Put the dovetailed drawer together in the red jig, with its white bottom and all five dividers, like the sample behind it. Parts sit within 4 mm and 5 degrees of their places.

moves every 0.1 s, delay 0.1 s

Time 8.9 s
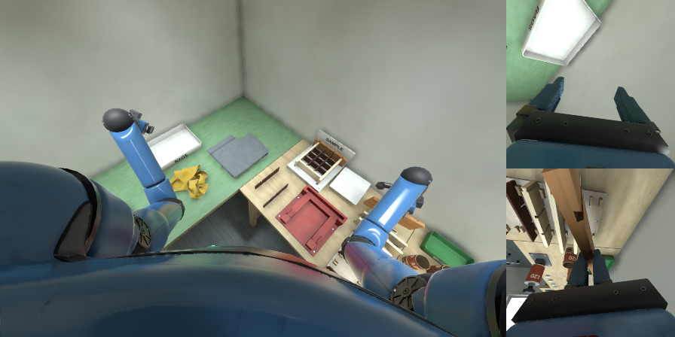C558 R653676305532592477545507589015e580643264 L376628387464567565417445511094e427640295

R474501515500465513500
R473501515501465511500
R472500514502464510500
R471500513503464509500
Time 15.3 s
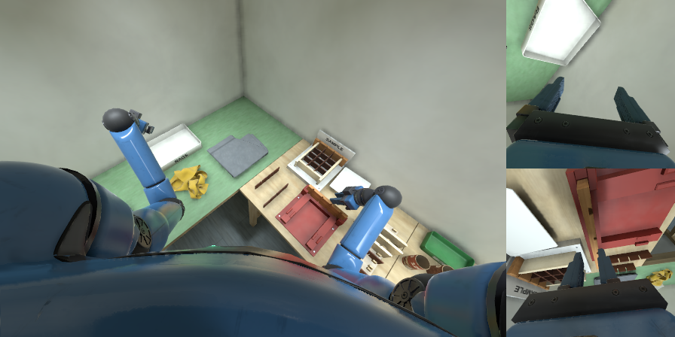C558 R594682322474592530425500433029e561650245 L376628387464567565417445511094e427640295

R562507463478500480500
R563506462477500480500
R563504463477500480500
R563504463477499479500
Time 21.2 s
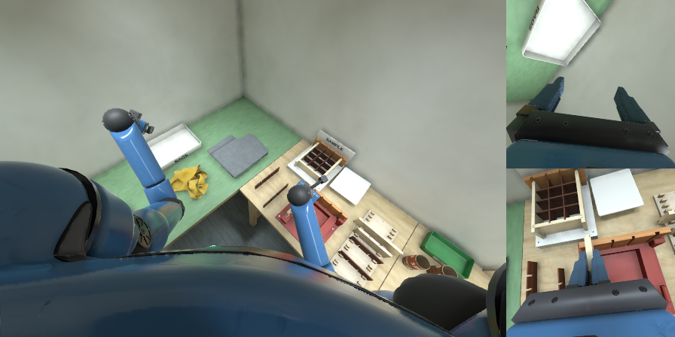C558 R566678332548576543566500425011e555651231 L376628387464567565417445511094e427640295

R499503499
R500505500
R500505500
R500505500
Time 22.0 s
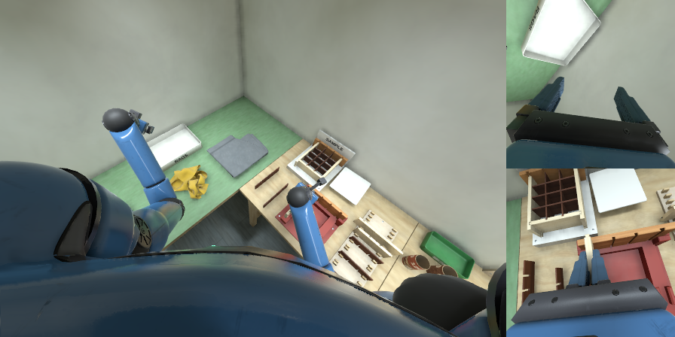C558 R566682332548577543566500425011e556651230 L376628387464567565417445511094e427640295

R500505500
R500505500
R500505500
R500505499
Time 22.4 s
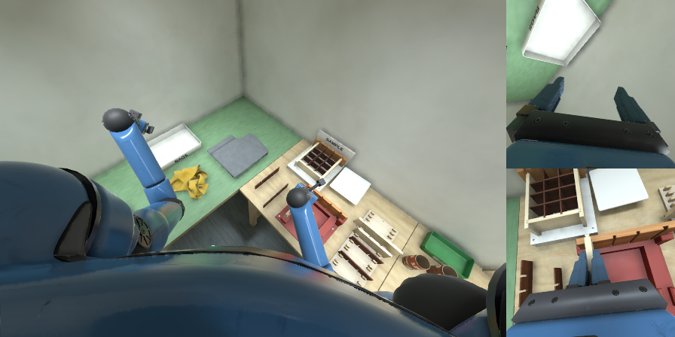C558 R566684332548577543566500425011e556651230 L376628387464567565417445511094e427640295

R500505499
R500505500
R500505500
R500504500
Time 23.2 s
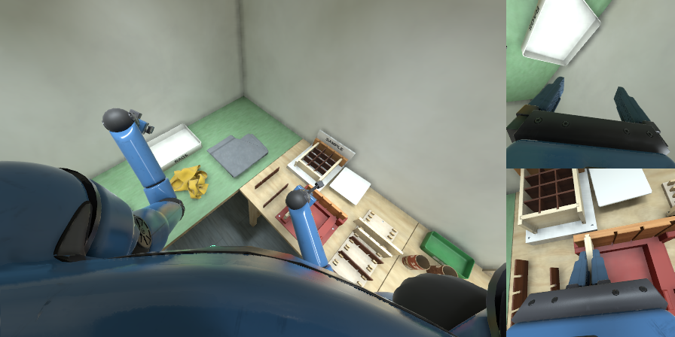C558 R566689332548577543567500425011e556651229 L376628387464567565417445511094e427640295

R500505500
R500505500
R500504500
R500504499
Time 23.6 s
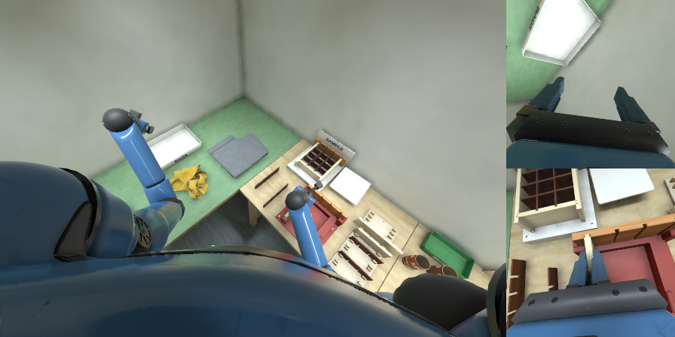C558 R566692332548577543566500425011e556651229 L376628387464567565417445511094e427640295

R500505499
R500505500
R500505500
R500505500
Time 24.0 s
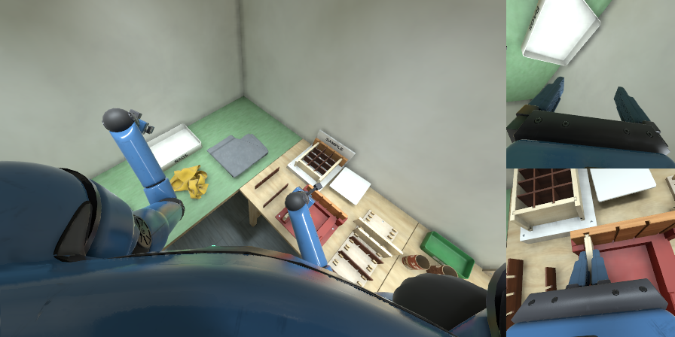C558 R566694332548577543567500425011e556651229 L376628387464567565417445511094e427640295

R500505500
R500503500
hold
hold
R500500500
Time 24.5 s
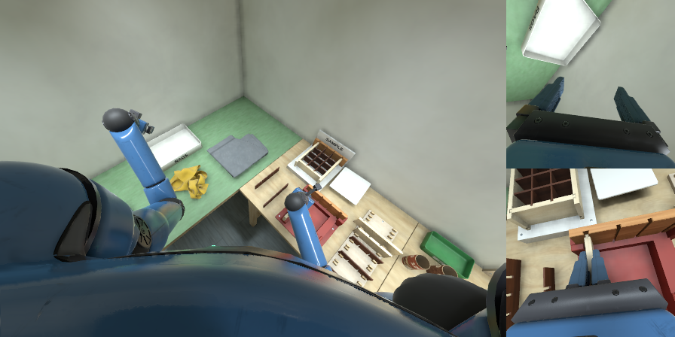C558 R566695332548577543566500425011e556651229 L376628387464567565417445511094e427640295

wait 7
R500500500500500500514
hold
hold
hold
hold
hold
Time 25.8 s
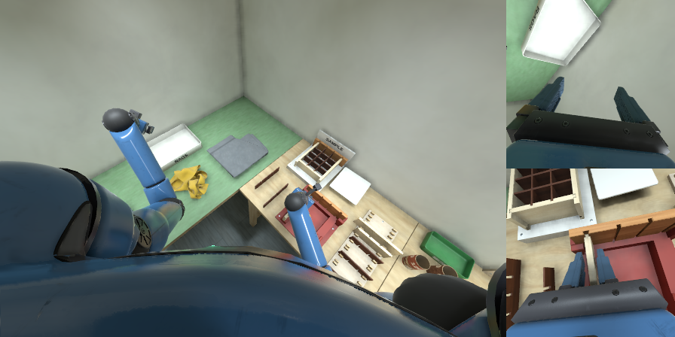C558 R566695332548577543566500425025e556651229 L376628387464567565417445511094e427640295

R500498500
R500491499
R500482498
R503469497500501501500
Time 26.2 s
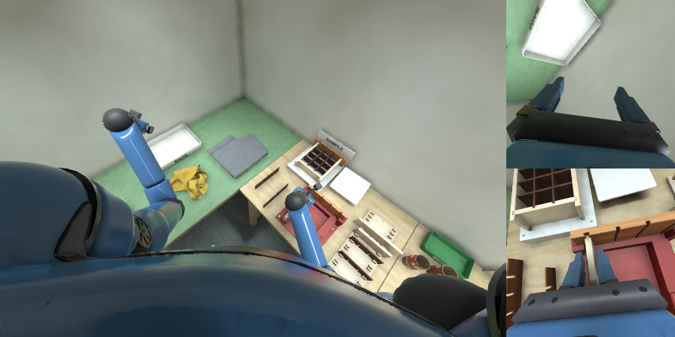C558 R566693332548577543567500425025e556651229 L376628387464567565417445511094e427640295

R509461494499504502500
R522470487498511505500
R534484479498517507500
R545496471497522508500
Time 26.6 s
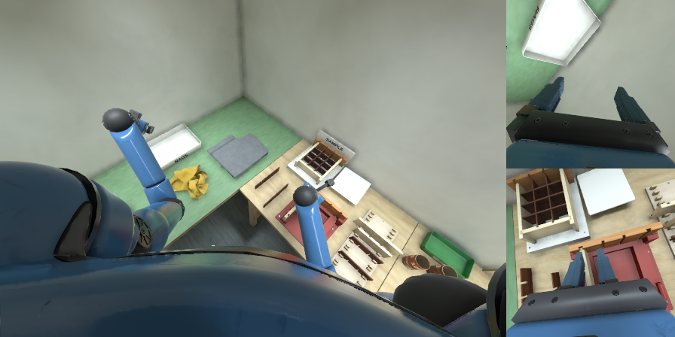C558 R573679328548580536558503418025e555651229 L376628387464567565417445511094e427640295

R551504466497526508500
R554507465497528507500
R554506465496529505500
R554506465496529503500
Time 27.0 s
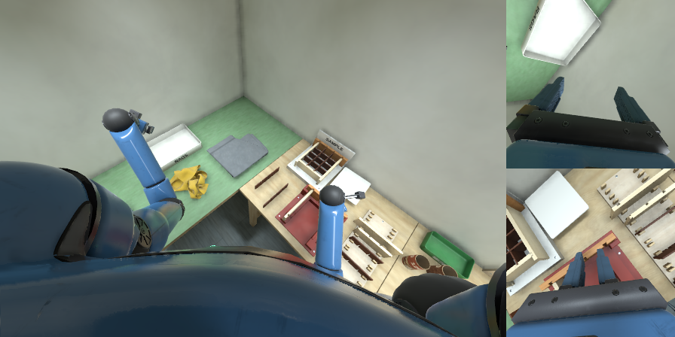C558 R595681313547587514522504402025e553651229 L376628387464567565417445511094e427640295

R554506465496530501500
R554505465496530499500
R555504465496529497503
R555505465496529495500
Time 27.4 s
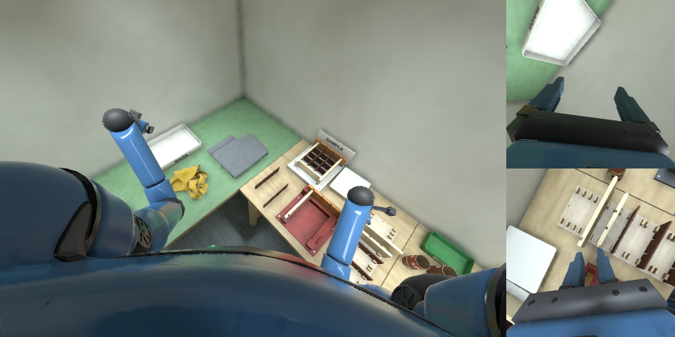C558 R619683298546588488478498403025e553651236 L376628387464567565417445511094e427640295

R554505465495529493500
R553504465495527491500
R549504468495525490500
R540508474496520491500
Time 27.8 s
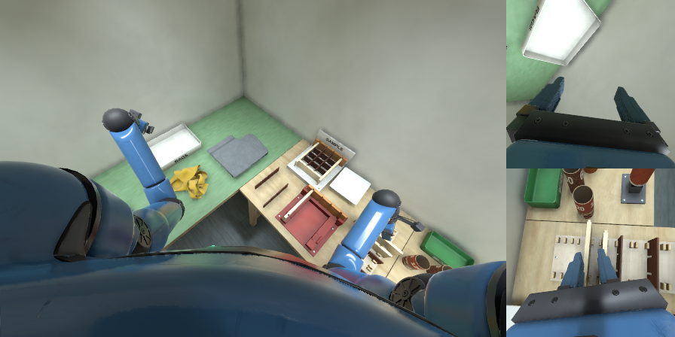C558 R642685282544582463439497420028e561650245 L376628387464567565417445511094e427640295

R529513482497514493500
R516517490498508496500
R506518497
R501512500500500499500
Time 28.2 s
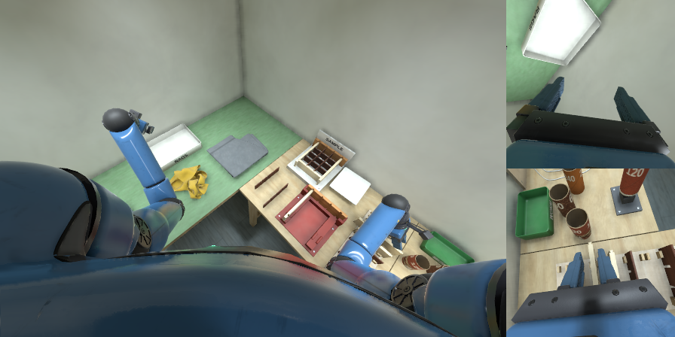C558 R652692275542577452426499433028e568649250 L376628387464567565417445511094e427640295

R500505501
hold
R500500500
hold
hold
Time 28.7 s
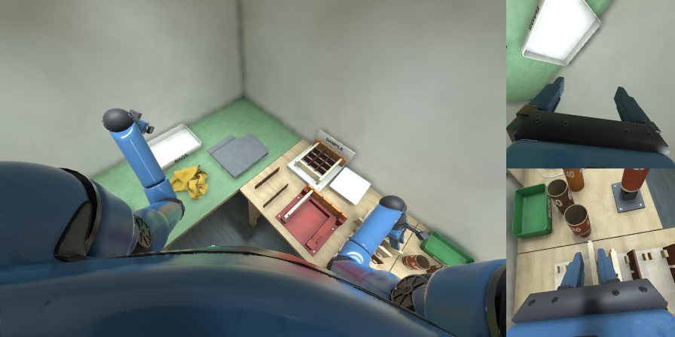C558 R652694276543577452426500433028e568649250 L376628387464567565417445511094e427640295

hold
R500500500
hold
R500500501
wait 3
R500503499
R500507499
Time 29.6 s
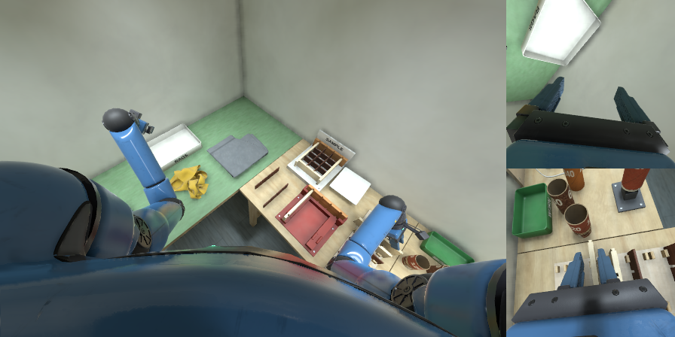C558 R652694276543577452426500433028e568649250 L376628387464567565417445511094e427640295

R500513499
R500517499
R501515499
R500510500500500500472
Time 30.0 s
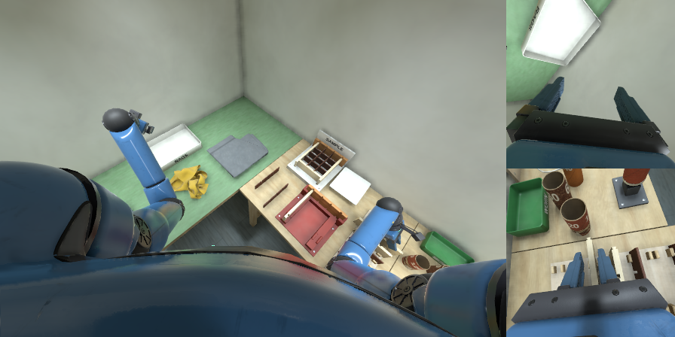C558 R652699275543577452426500433028e568649250 L376628387464567565417445511094e427640295

R500505500
hold
hold
hold
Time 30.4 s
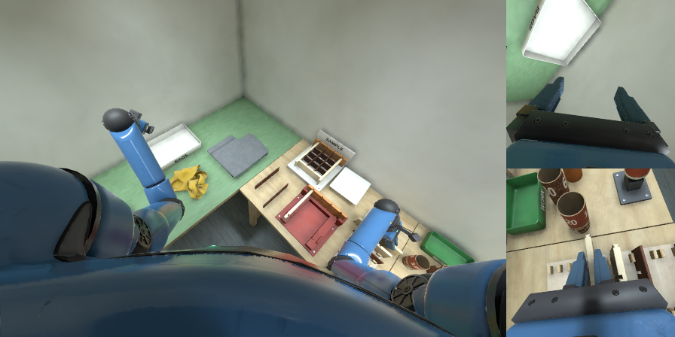C558 R652702275543576452426500433012e568649250 L376628387464567565417445511094e427640295

hold
R500498500
R500492500
R499483500
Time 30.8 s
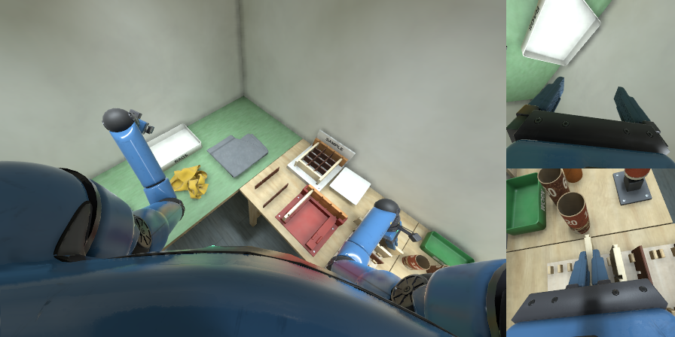C558 R652702275543577452426500433011e568649250 L376628387464567565417445511094e427640295

R499469500
R497456501500498500500
R491448504500493500500
R484447507500488500500
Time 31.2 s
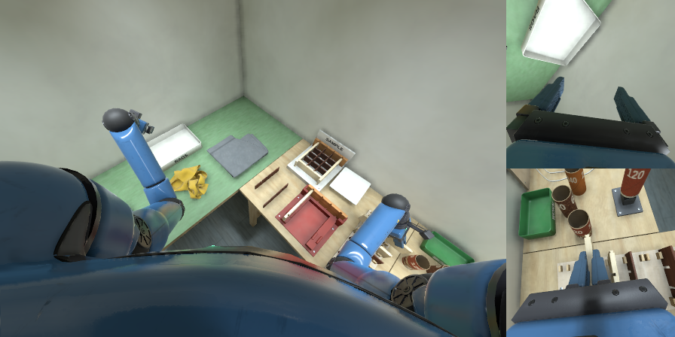C558 R651686276544577454428500431011e567649249 L376628387464567565417445511094e427640295

R473455512499479500500
R464466516499471500500
R458481519500467499500
R454493521500465500500
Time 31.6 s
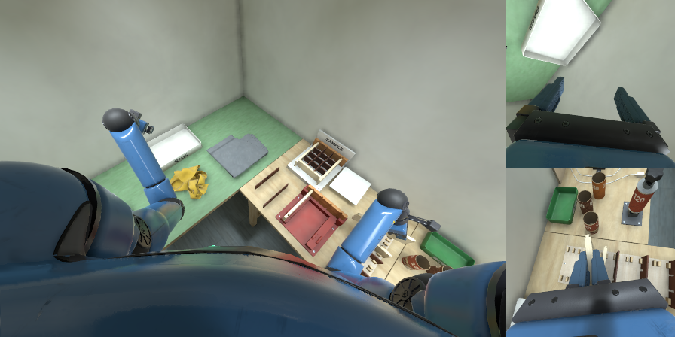C558 R639669282558576472456500410011e558651242 L376628387464567565417445511094e427640295

R452500522500463500500
R452502522500463500500
R452503522500463501500
R451503522500463501500
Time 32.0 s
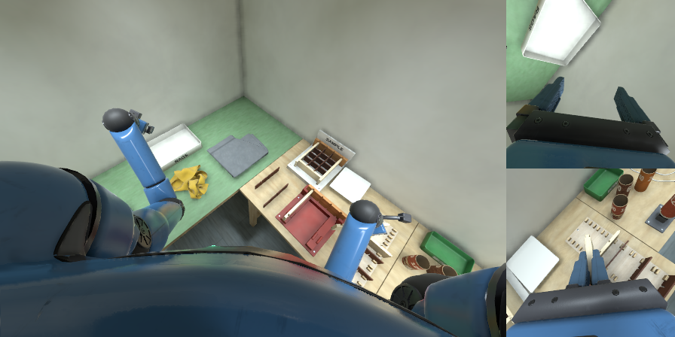C558 R618668291565576505509499400011e547650223 L376628387464567565417445511094e427640295

R451503522500464501500
R453504520500467501500
R463509515500474500500
R474515511501481500500
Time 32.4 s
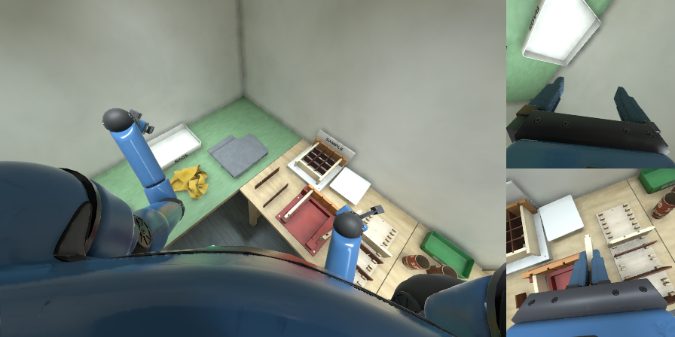C558 R598669300554576535556499417011e545645206 L376628387464567565417445511094e427640295

R485519506501489501500
R494519502500496501500
R499512501
R500506500
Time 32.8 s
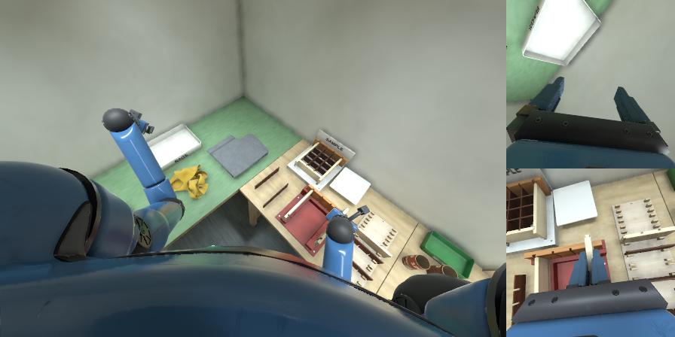C558 R592677302548576543567500425011e545643200 L376628387464567565417445511094e427640295

hold
hold
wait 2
R499500500500499501500
R499502500
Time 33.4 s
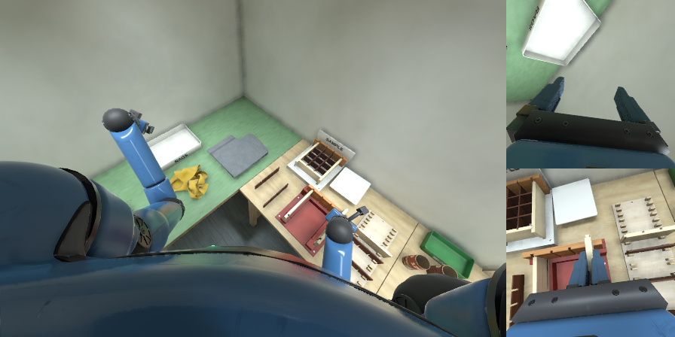C558 R592678302548576543567500425011e545643200 L376628387464567565417445511094e427640295

R500504500
R500505500
R500505499
R500505499
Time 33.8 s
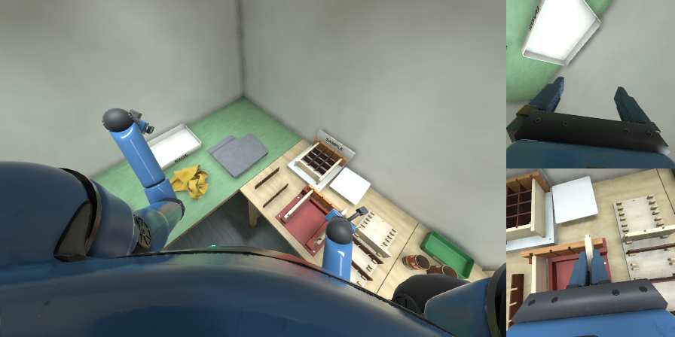C558 R592679302547577543567500426011e544643200 L376628387464567565417445511094e427640295

R500505500
R500505500
R500505501
R500505500
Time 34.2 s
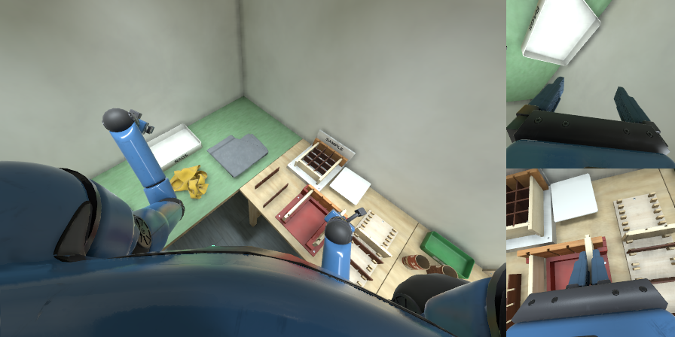C558 R592682302547577543567500426011e544643200 L376628387464567565417445511094e427640295

R500505500
R500505500
R500505500
R500505500
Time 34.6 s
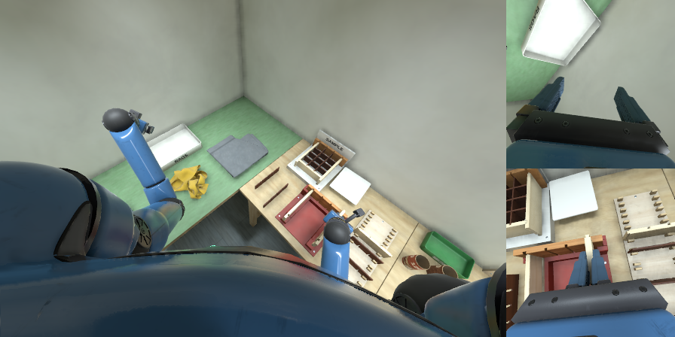C558 R592684303547577543567500426011e544643200 L376628387464567565417445511094e427640295

R500505500
R500505500
R500505499
R500504499
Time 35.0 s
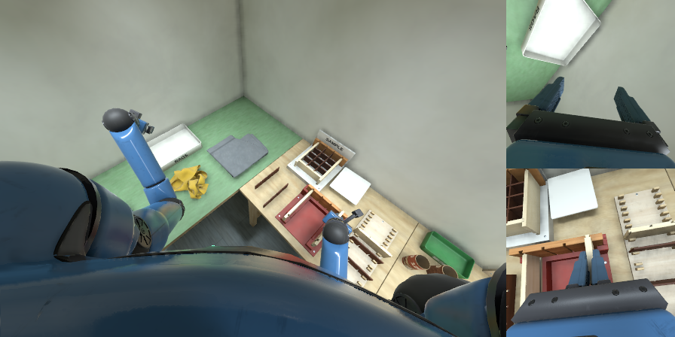C558 R592687303547577543567500426011e544643200 L376628387464567565417445511094e427640295

R500504500
R500505500
R500505500
R500505500
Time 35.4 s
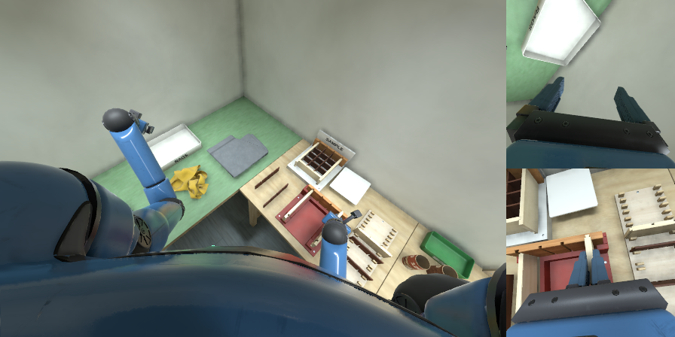C558 R592689303547577543567500426011e544643200 L376628387464567565417445511094e427640295

R500505500
R499505500
R499505500
R500505500
